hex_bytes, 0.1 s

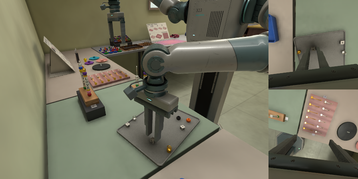R -117 146 967, 0 100 0, -62 0 78, 128. L 51 360 341, 0 100 0, -70 0 71, 26. Base. Camera 400, -2 47 88, 100 4 0

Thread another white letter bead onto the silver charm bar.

8008008008008008000007FD801844800800800CBD800800800
